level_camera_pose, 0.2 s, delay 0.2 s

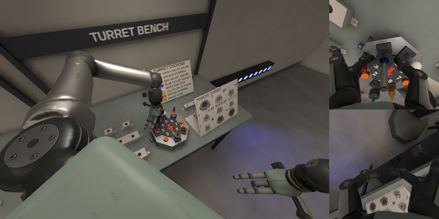R 393 545 49, -6 100 0, -100 -6 3, 18, tips 0 -19 129, 23 102 129, 0 17 131, -23 102 129. L -53 623 430, -2 100 -1, 53 2 85, 46, tips 0 33 145, 23 -99 132, 0 -31 147, -23 -100 132. Base. Head 32 50. Camera 747, 0 77 64, 100 0 0
R598636262494600500400494503018t500500500i500500500m500500500r500500500 L487656358498600499553502585046t500500500i500500500m500500500r500500500 B500500500 E500500

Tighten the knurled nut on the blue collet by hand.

L487656357498600499553502585038t500495500i500497497m500505500r500497497
